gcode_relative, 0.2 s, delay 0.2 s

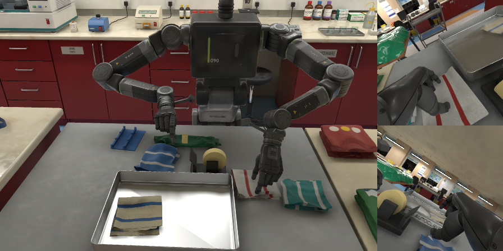R 454 -197 912, 70 14 -70, 71 0 70, 37, tips 15 11 124, 15 82 126, 6 44 74, -10 40 66, -21 39 59. L 571 85 817, 1 -26 -96, -100 0 -1, 36, tips 16 -12 124, 15 -82 125, 6 -44 74, -10 -40 66, -22 -39 59. Base. Camera 1394 -111 1520, -86 -3 -51, -3 100 0

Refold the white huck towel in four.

T1 G91 G1 X0.0 Y0.0 Z0.0 A0.0 B0.0 C0.0 S37.2
T2 G91 G1 X-18.4 Y0.4 Z0.1 A0.0 B0.0 C0.0 S35.3
